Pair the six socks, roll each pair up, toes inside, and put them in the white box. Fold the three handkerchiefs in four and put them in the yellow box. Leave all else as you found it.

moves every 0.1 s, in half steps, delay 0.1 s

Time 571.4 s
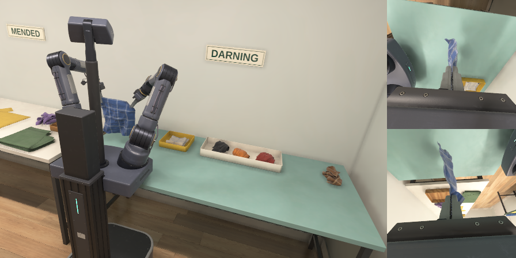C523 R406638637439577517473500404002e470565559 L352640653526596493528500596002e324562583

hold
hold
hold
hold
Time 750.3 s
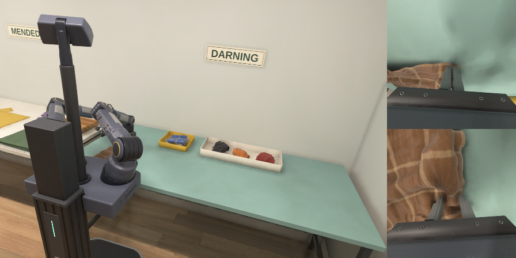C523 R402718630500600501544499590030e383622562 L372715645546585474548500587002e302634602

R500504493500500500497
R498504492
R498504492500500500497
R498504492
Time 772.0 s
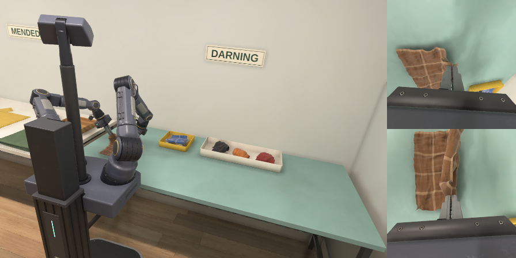C523 R416692621466591521529489595002e417583556 L368694644544590504537478590002e287619590

R511496519 L507498514
L502500504497500501500
hold
hold
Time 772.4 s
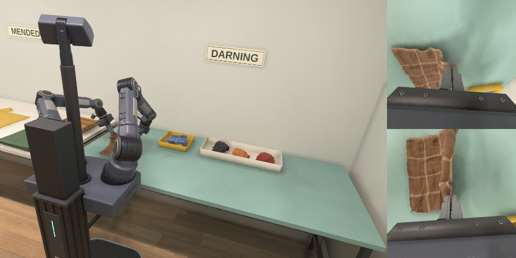C523 R418692626462590522534492594002e420585559 L369694648542591500537483591002e290621593

R501498498
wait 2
R502498497
R506498494
R510498495
R512500493
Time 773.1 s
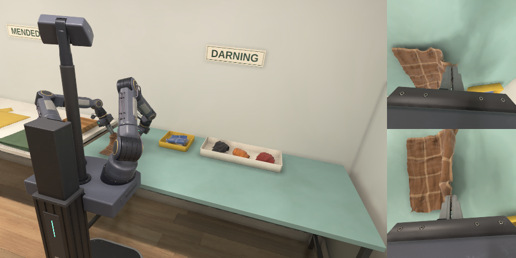C523 R418691626462590522534491594002e420585559 L369694647542591500537483591002e290621593

R512500493
R509498494
R509498494
R509498494
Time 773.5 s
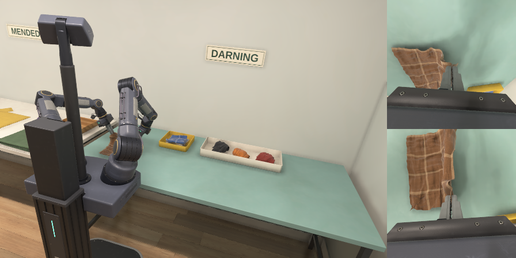C523 R420692625462590522534491594002e421584559 L369694647542591500537483591002e290621593

R510498495
R510498495
R512498493
R510498492
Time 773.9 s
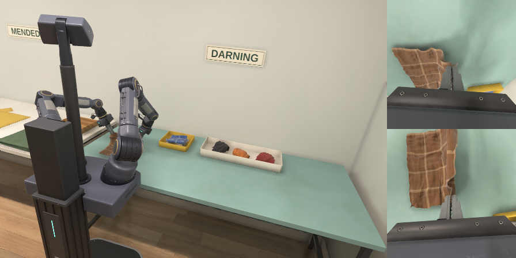C523 R422692624462590522534491594002e422584559 L369694647542591500537483591002e290621593

R509498494
R510500495
R512500493
R512500493
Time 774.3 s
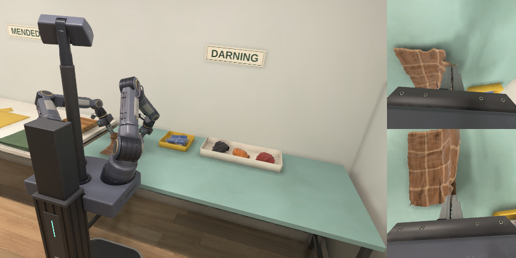C523 R424691623462590522534491594002e423584559 L369694647542591500537483591002e290621593

R512498493
R501498498 L501498498
hold
hold
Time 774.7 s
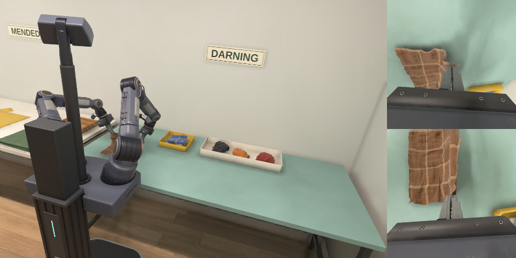C523 R425691623462590522534491594002e424583559 L369694647542591500537483591002e290621594

hold
hold
hold
R497500486508500498500 L499500487508500498500
R492502476514502497500 L495502478515500495500
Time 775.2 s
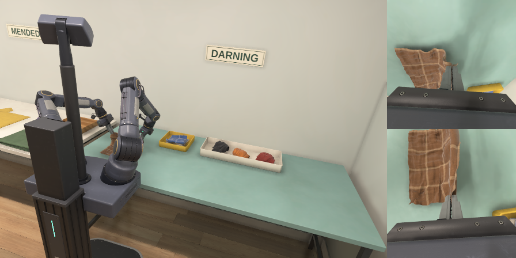C523 R424692623462590522534491594002e424584559 L369694647542591500537482591002e290621594

R489502469518502495500 L491502473518500495500
R490504472518500495500 L490504475518500495500
R491506473518500495500 L492506476519500496500
R491506473518500495500 L494508477520500494500
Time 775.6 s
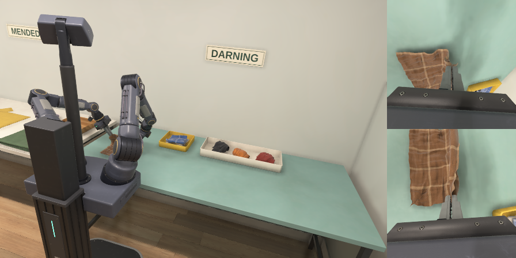C523 R422693617465588534534478592002e426579554 L367696643545588512536469588002e285618588

R490506472518500495500 L495506475520500494500
R490506472518500495500 L493506474518500495500e478492476
R491508470515500495500 L492508476518500495500
R491512470514500497500 L493510478516500494500
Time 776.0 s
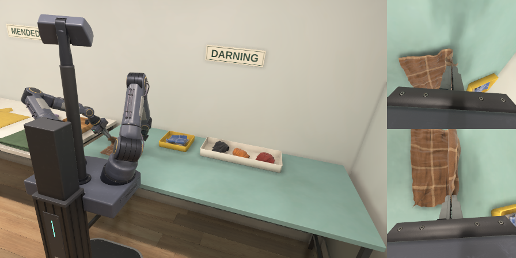C523 R420694612469584545533466588002e433575551 L366697638549584524535456583002e280615583

R491514473514500497500 L494510480515500495500
R492514476512500496500 L493510478514500497500
R492514476513500494500 L494512480516500498500
R492516476515500495500 L495512478515500495500
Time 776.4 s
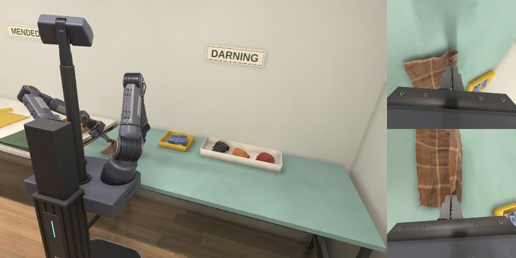C523 R418697607471581552532458585002e429576551 L364700634551579533533446578002e278611579

R494518477515500495500 L495514475512502496500
R495518478514500497500 L495514475512500496500e463544483
R494520477512500496500 L498516477515500495500e449576479
R494520477512500496500 L495514482515500495500e445590471
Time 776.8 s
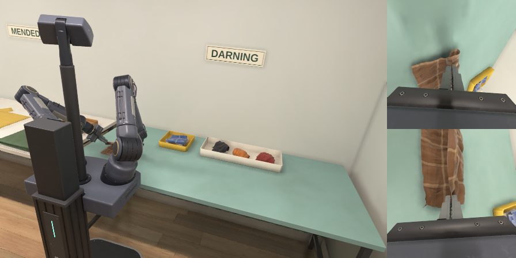C523 R416701602473576559531448580002e416581554 L363703629554574540531438572002e276612577

R493522478511500498500 L494514484512500496500e450590467
R496524481511500498500 L494516484511500498500
R496524481511500498500 L497518483511500498500
R496524481509500497500 L497518483511500498500e469582463
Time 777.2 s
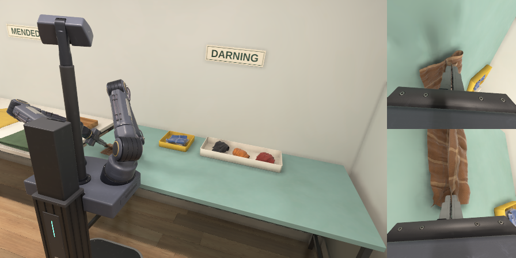C523 R415706598475572565529441576002e407589558 L362707626556569546530431566002e266629571

R495524482509500497500e477526516 L497518483511500498500e474582459
R497524486509500497500e472548517 L497518486509500497500e482572462
R500516488507500500500e475538512
R502504494 L501502496503500499500
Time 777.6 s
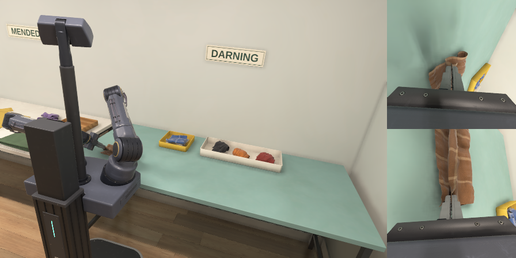C523 R414711595477568570528436572002e401598562 L361711623557564551528426561002e261645563

hold
hold
hold
R500496500500500500516 L499498497500500500514
R501496503
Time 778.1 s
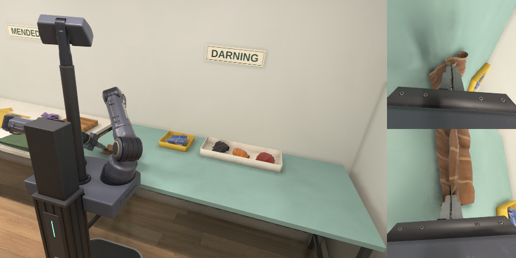C523 R414711595476567570528436571002e399600563 L361711623557564551528426561002e261647562

R502494504 L501498498
R503494502
hold
hold
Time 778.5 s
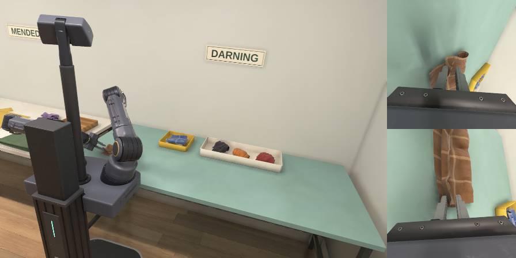C523 R414711596476567570528436571018e400599563 L361711623557564551528426561016e260647562

hold
hold
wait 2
R505488489 L494490491e491498485
R509478479 L487480484e487496472
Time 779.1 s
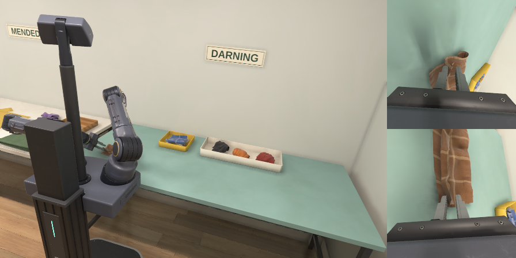C523 R414710596476567570528436571018e400599562 L361711623557564551528426561016e260647562

R510472473 L481476478e486488467
R511474476 L483478482e488476475
R507484486 L490486489e494482487
Le499492497
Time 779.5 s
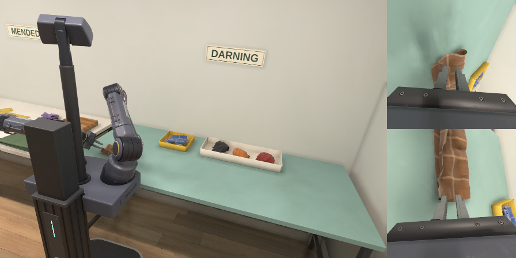C523 R416705591476567570528436571018e401595560 L357707620557564551528426561016e258645556

R501498498
hold
hold
hold
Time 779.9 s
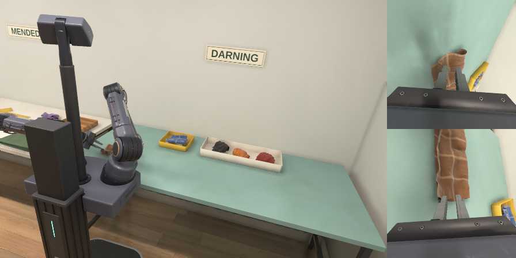C523 R416705591476567570528436571018e401594560 L357706620557564551528426561016e258644555

hold
R510488492490502501500 L499484490492494509500
R522474485479502503500 L498472484483490515500e514430533
R533468483473502504500 L502468482480490520500
R538470482473502504500 L503472485478490519500
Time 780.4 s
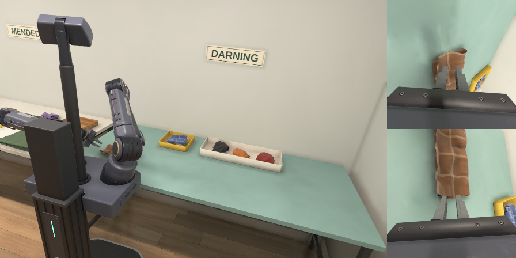C523 R419702589476573564530443577018e406587557 L357703618550572548530433568016e259637559

R540472483473502504500 L503476488478490519500
R544472484475502502500 L504482491478492519500
R549474487476500504500 L504488493479494522500
R554476490478500505500e607464450 L505490496479494522500
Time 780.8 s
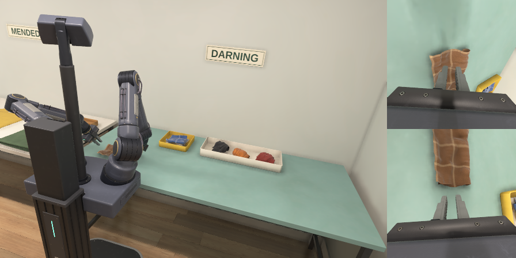C523 R427696586475583549532459585018e425573547 L357699616537585539534449579016e266621568

R560476496480500506500e571480465 L509492501478496519500
R562478497480500506500e526490481 L511492505479496517500
R565480499480500506500e501500498 L513494509479496517500
R567482501480500506500 L515494510481496518500
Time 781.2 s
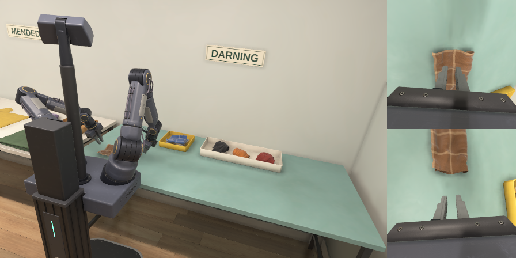C523 R440691586471588537534473590018e440567539 L359698617523594526537467587016e276613577

R571482501480498506500 L516494513481498518500
R574484503481498504500 L517494514482498517500
R573486505482500505500 L516496515483496515500
R572488507482500505500 L518496516483496515500
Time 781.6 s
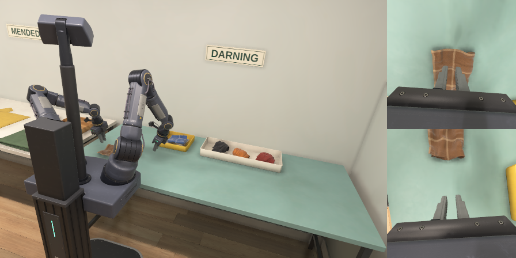C523 R455688588468592524534487593018e439570542 L362697620511599513538484591016e285612586

R572488507483500503500 L518498516483498515500
R571488508486500503500 L518498516484498513500
R547492505491500503500 L511498509489498510500
R521496501
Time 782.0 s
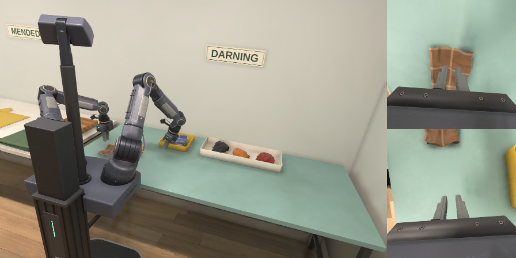C523 R470686590465593514534499594018e443575550 L366696624501600501537499593016e295614594

R501498498 L499498497
hold
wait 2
L500498500
R498498499 L497500501
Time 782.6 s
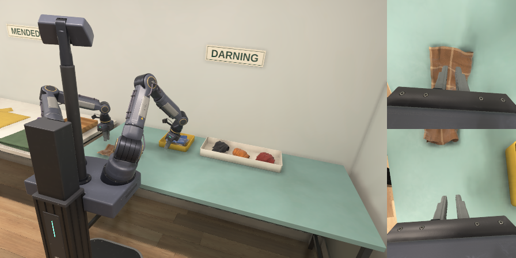C523 R471685590465593513534500594018e444576551 L366696624500600500537500593016e297614595

hold
hold
L501498498
hold
L508498495502506501521
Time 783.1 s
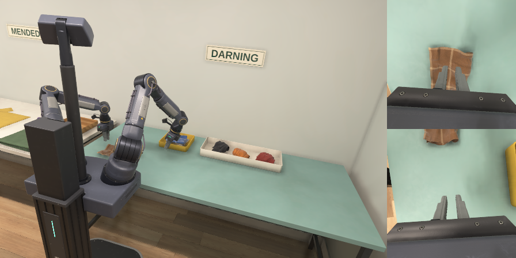C523 R470685590465593513534500594018e444576551 L366697624500600500537500593016e297614595

L521496490502518501500
L537494484500530500500e521512516
R501500498 L543494482500536500500
L543496482500536500500
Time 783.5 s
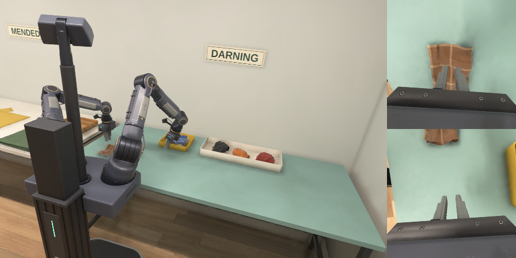C523 R470685590465593513534500594018e444576551 L370696622500600500547500588021e299614597

L543496482500536500500
L543496482500536500500
L541498481500536500500e530514517
L540498483500534500500e528516516
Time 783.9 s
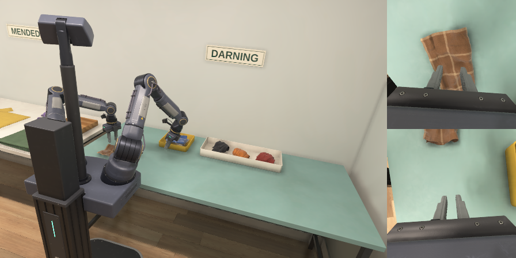C523 R470685590465593513534500594018e444576551 L378695619499600500569500573037e306616600

L540498483500534500500e531514515
L540498483500536500500
L538498482500536500500
L538498482500534500500
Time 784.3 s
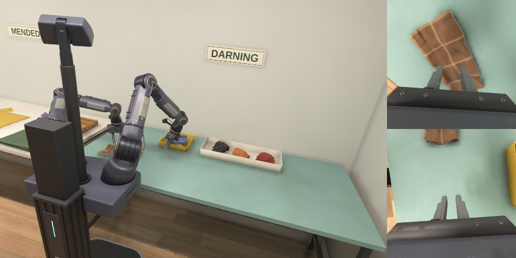C523 R470685590465593513534500594018e444576551 L387695616499600500585500553037e312618603

L538498482500534500500
L540500483500534500500e537516512
L542502480500536500500e537518512
L542504480500536500500e538516511
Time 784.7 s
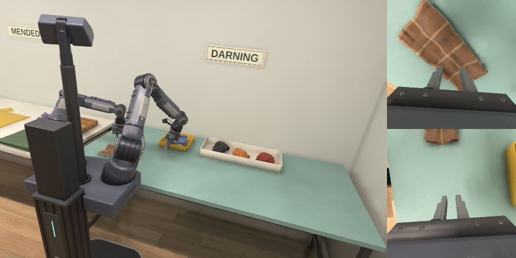C523 R470685590465593513534500594018e444576551 L395695613499600500595501530037e319620605

L542504480500536500500e539514509
L541506481500534500500
L542508480500534500500
L541510481500536500500
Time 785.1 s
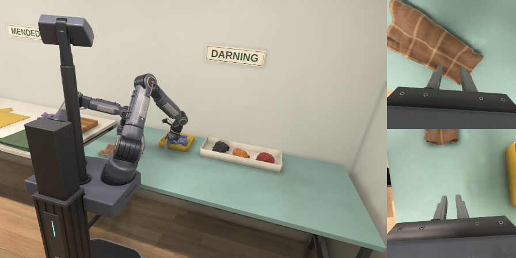C523 R470685590465593513534500594018e444576551 L404697609499600500600501505037e327623607

L541512481501536498500
L541512481501534498500e540520505
L539514480500534500500e540524505
L533512483500530500500
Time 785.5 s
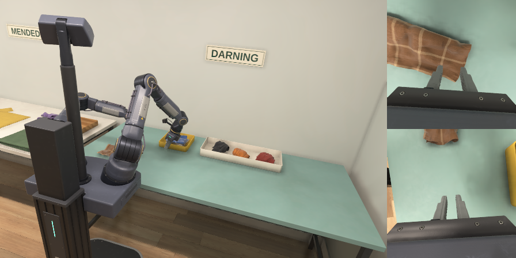C523 R471685590465593513534500594018e444576551 L413699605500600501598500479037e336625609

L518506490500516500500
hold
hold
hold
